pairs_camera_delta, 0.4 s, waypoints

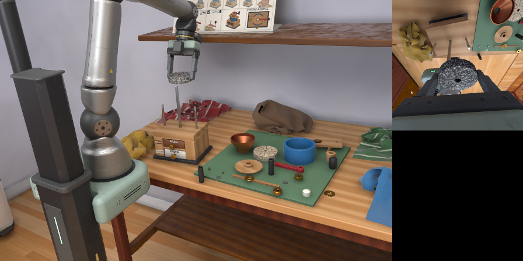R -54 -196 1330, -11 99 6, 87 12 -49, 85. Base. Camera 649, -8 -92 -39

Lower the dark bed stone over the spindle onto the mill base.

position x=-17 y=+14 z=+22 rotation rx=-0.3 ry=-4.6 rz=-2.0 grip=-10 | base forward=+0 left=+0 turn_left=+0.0
